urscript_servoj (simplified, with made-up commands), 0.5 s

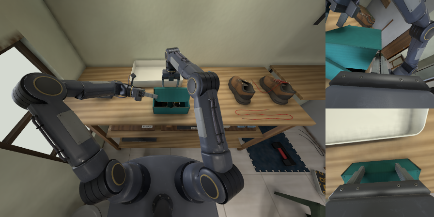R joints -21 64 -11 39 -8 86 17, 628 -61 83, -7 0 -100, -1 -100 0, 90. L joints 18 40 17 96 51 73 -84, 459 36 163, -15 -98 -16, -73 0 69, 2. Torso joints 405. Base. Camera 46 0 629, 58 -1 -82, -1 -100 0
right: servoj([-0.3587, 1.1236, -0.1969, 0.6885, -0.1419, 1.4982, 0.3034])
right: rq_move(47)
left: servoj([0.3074, 0.7056, 0.3014, 1.6776, 0.8870, 1.2672, -1.4646])
left: rq_move(251)
set_torso([0.405])
set_base([0.000, 0.000, 0.0000])

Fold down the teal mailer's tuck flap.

left: servoj([0.2932, 0.7128, 0.2836, 1.6630, 0.9120, 1.3282, -1.2526])
left: rq_move(255)
